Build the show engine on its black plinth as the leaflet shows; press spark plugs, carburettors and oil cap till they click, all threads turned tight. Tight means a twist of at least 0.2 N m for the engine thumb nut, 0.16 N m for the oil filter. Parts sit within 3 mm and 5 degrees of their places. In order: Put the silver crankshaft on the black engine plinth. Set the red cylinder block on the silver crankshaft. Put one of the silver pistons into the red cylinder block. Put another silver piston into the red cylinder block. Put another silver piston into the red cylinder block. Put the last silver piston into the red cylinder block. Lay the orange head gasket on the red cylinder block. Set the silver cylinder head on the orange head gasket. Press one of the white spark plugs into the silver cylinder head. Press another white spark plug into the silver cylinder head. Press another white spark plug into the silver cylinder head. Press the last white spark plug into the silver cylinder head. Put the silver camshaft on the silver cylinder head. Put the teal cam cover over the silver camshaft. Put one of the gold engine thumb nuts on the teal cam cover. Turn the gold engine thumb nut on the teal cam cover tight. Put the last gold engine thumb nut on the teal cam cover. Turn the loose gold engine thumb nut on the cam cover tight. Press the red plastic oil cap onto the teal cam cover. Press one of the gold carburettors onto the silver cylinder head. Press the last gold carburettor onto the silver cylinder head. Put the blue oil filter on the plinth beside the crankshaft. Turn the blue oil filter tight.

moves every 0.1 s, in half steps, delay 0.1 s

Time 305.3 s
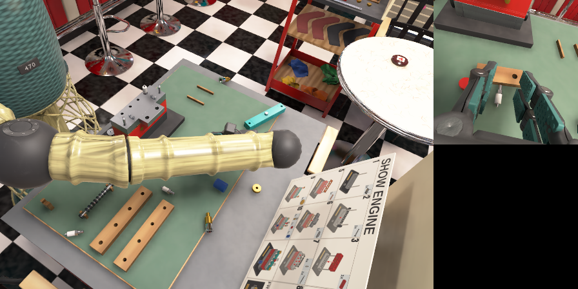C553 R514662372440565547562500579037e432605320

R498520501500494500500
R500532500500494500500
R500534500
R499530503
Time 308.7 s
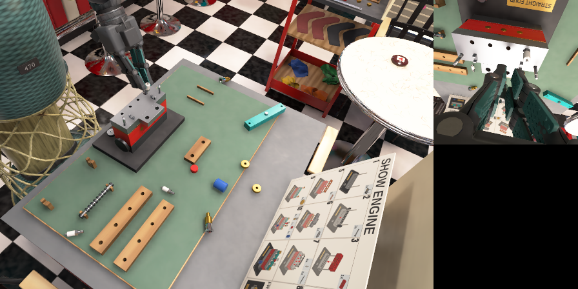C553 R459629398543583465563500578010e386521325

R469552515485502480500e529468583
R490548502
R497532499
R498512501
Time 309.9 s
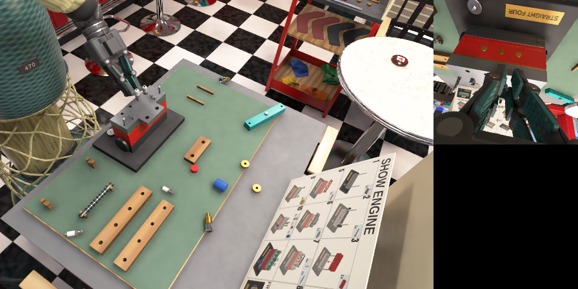C553 R455641400550577460563499577010e393519337

R500514500
hold
hold
hold
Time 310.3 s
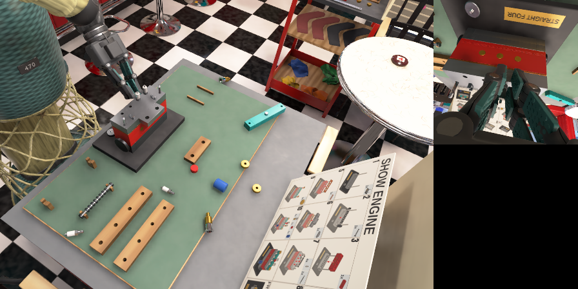C553 R455643400550577460563499577010e395520337

R500506500
R500510500
R500514500
R500516500
R500516500
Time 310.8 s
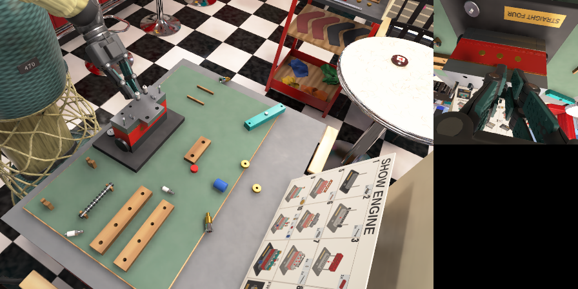C553 R455643400551576459564499577010e396519339

hold
hold
hold
R500508500
R500504500
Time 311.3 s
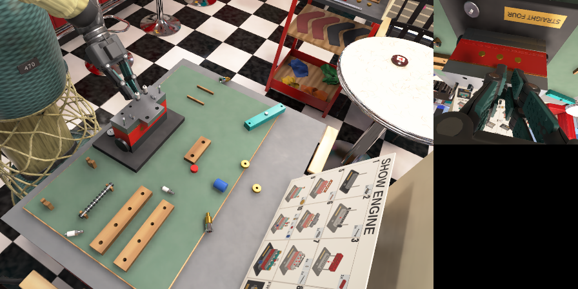C553 R455643400551576459564499577010e396520338

R500498500
R500496500
R500494500
hold
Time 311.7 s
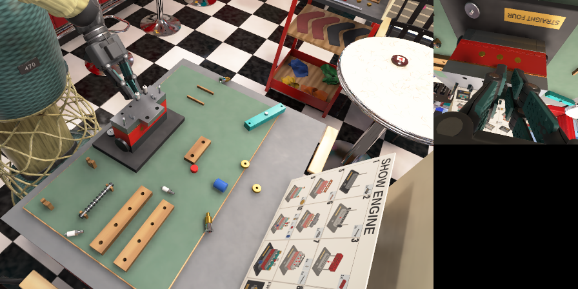C553 R455643400550577461563499577010e395520337

hold
hold
R501500502
R501502502499500498510
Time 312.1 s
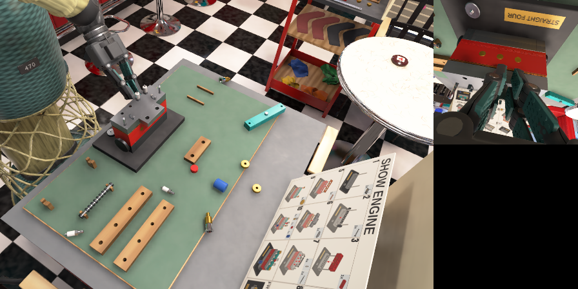C553 R455643400550577461563499577010e395520337

R501502502499500498508
R500502500
hold
hold
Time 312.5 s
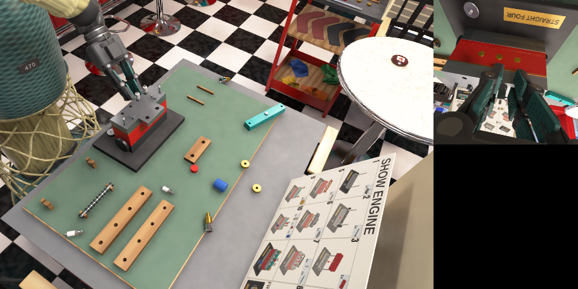C553 R455643400550577460564498577019e395520337

hold
R498484501
R498466501
R500448500
R504438494500500500506
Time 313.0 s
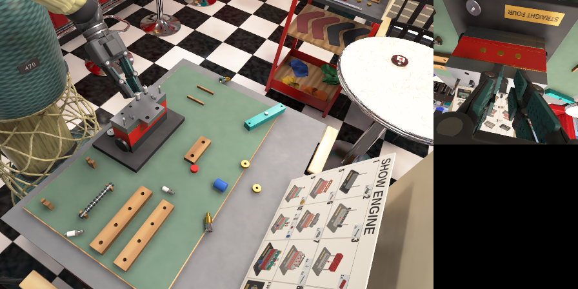C553 R455639400550577460563499577019e390517336

R516436471500496500500
R528448443497494499500e443502437
R540478416497492497500
R549510405497488497500
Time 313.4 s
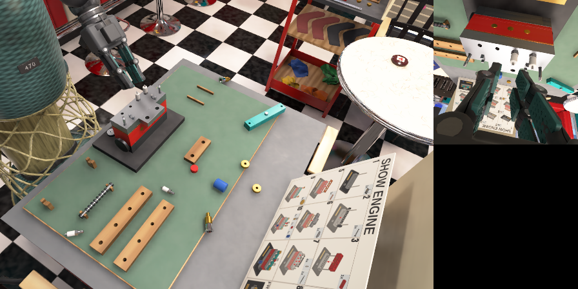C553 R460626392552576461561499579025e379517324

R551524405496488495500
R550526403496488495500
R548526402498488494500e473548427
R549528401498488496500e474552428
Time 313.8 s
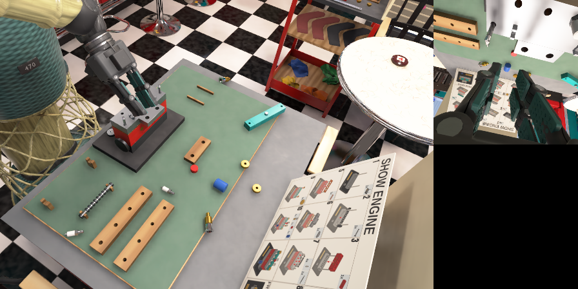C553 R471631371557574464554499584025e373526309

R548536404497488497500e481552439
R545548412496490495500e490554446
R538568425496492495500e506560452
R530586442497492497500e522564458
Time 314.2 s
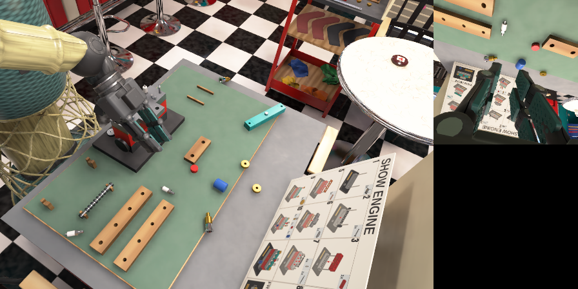C553 R481640350561572467547500588025e371538297

R518594466e535564470
R509586485e536558478
R503564497
R500540500
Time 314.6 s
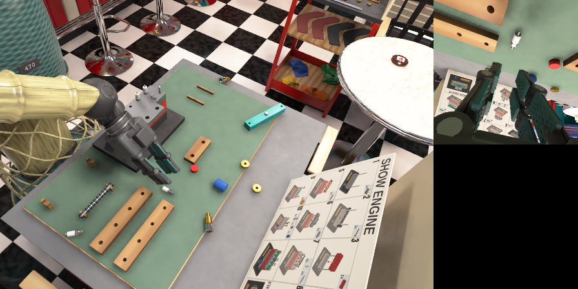C553 R484659343563571468544501590025e378549292

R499518503
hold
hold
hold
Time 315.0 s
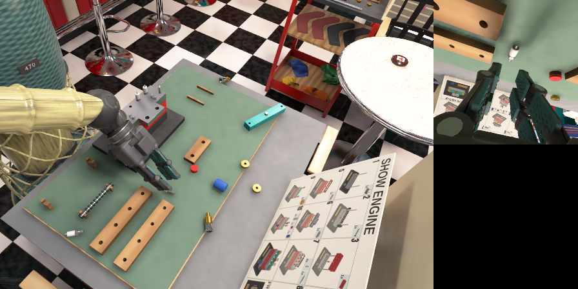C553 R484662344563571468544501590025e379551291

R500514500
R500526500500502500500
R502534499
R503532501
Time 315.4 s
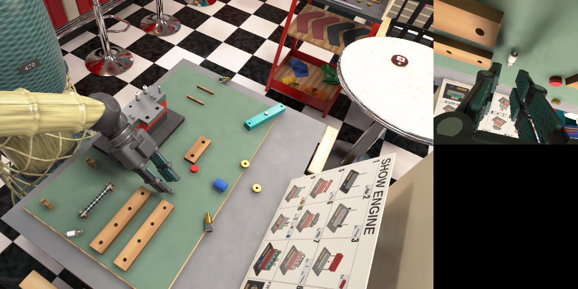C553 R484667343563571468545501589025e382554291

R501526502
R499516503
R498508501
Re500510494
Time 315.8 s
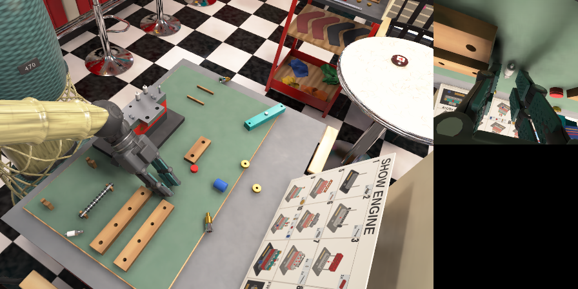C553 R484671344563571468545500589025e384556291

hold
R500500500500500500475
hold
hold
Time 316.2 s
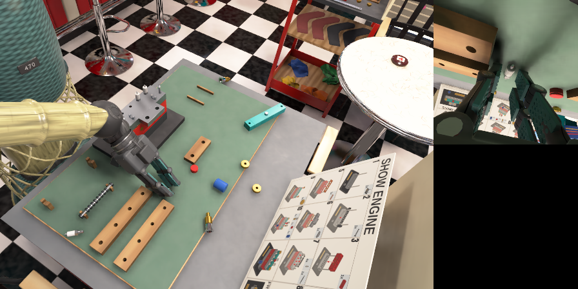C553 R484671343563571468545500589011e383557290

hold
hold
R501500502
hold
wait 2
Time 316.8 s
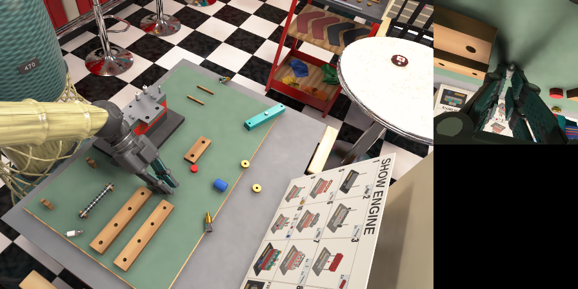C553 R484671344563571468545501589011e384557290

R500482500
R500458500
R499424503
R499398503503502501500e453436518
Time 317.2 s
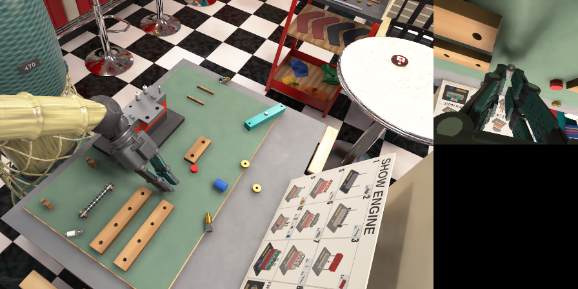C553 R484662344563571468545500589011e380551292

R494386507506514504500e454428524
R488390514514530507500e468428537
R481410527523552514500e493434551
R475434539530572520500e521452554
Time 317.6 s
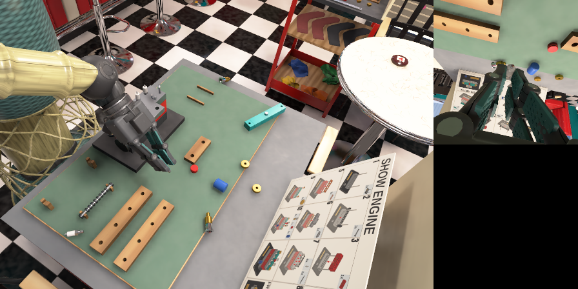C553 R482640347552577463563494577011e372536299

R470460543533580523500
R468480544533582523500
R469488546535582520500
R470488547537584517500
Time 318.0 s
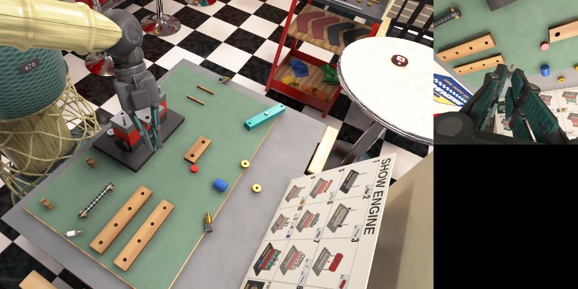C553 R475633356516592464596493526011e379531307

R468486548540584507500
R468488548542586496500
R468486548539588486500
R470486547539588479500
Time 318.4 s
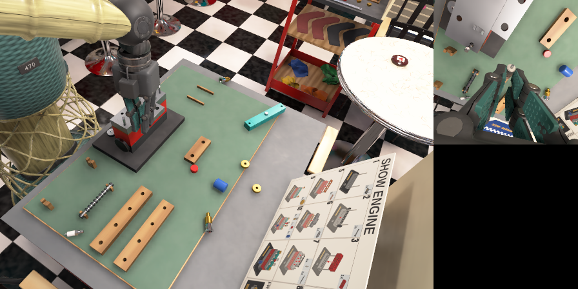C553 R468630366503599488592493462011e376531305

R473486548537586476500
R472486547536586476500
R473486544530580474500
R478488540521572472500e440434543
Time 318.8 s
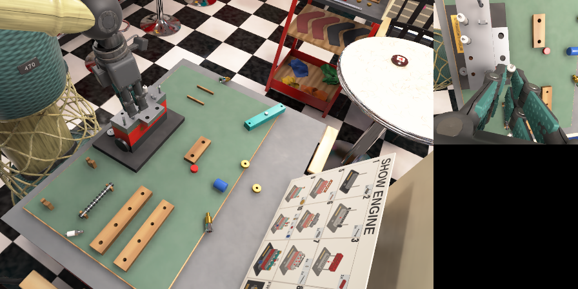C553 R463627376521598506551495414011e362525304

R478488535512566471500
R481488532504560472500
R483490527500554474500
R483492527498552475500
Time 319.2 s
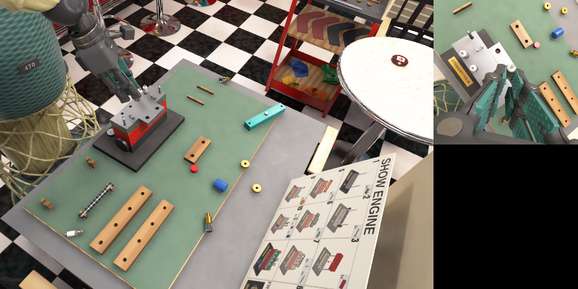C553 R458625383541591497507493400011e353506325

R482490525495552474500
R482488525494552474500
R484494524496550476500e494450665
R485510521496548476500e521478613
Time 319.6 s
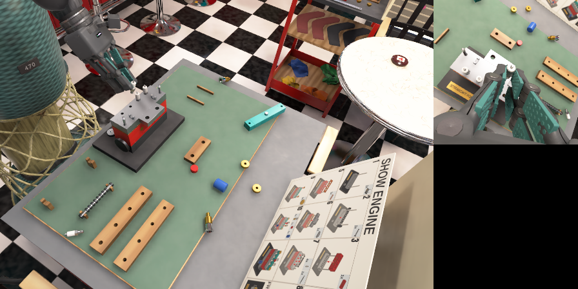C553 R455623388553581476468493406011e349490363

R484524520497548477500e551500563
R487530521497546477500e570514533
R490548517497536482500e594528502
R492566512498522490500e611544475
